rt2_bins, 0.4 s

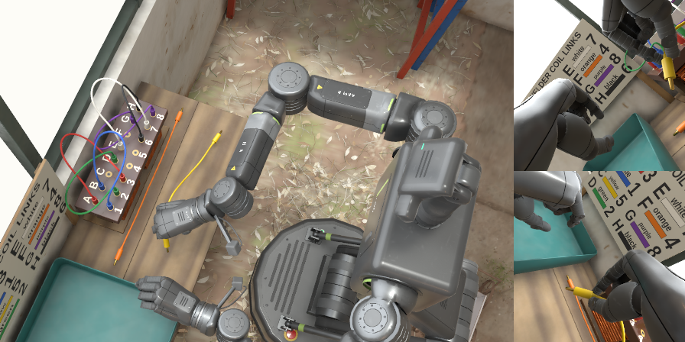R 513 153 170, 28 4 -96, 75 61 24, 0, tips 15 37 125, 16 55 126, 6 44 66, -10 42 59, -21 41 53. L 507 288 168, 74 8 -67, -67 24 -71, 16, tips 15 -23 125, 15 -66 126, 7 -44 75, -10 -40 66, -21 -39 60. Base. Camera 341 439 1509, 1 -35 -94, -94 -32 10

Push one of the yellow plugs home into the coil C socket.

0 138 119 154 97 99 166 255 128 128 128 128 128 128 128 128 128 128 128 128 128 128 128 128 122 126 127 141 124 227 128 127 127 128 131 128 128 128 127 128 128 128 128 128 128 128 128 128
